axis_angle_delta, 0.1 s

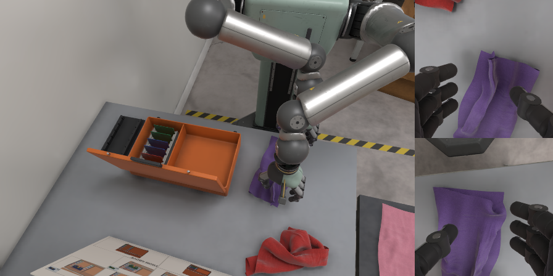R 384 88 87, 0 2 -100, 2 100 2, 59, tips 0 -39 145, 23 38 146, 0 38 146, -23 38 146. L 584 68 84, 0 0 -100, -2 -100 0, 59, tips 0 39 145, 23 -38 147, 0 -38 146, -23 -37 147. Base. Camera 959 26 896, -51 -23 -83, -29 95 -9

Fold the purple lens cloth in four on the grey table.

right position: 0.0 -0.4 0.8; rotation: -0.40 0.16 0.90 1.0; gripper: 6.0; thumb: 0.0 0.0 0.0; index: 0.0 0.0 0.0; middle: 0.0 0.0 0.0; ring: 0.0 0.0 0.0
left position: -0.1 0.2 0.9; rotation: -0.25 0.42 0.87 1.1; gripper: 6.0; thumb: 0.0 0.0 0.0; index: 0.0 0.0 0.0; middle: 0.0 0.0 0.0; ring: 0.0 0.0 0.0
base: 0.0 0.0 0.0
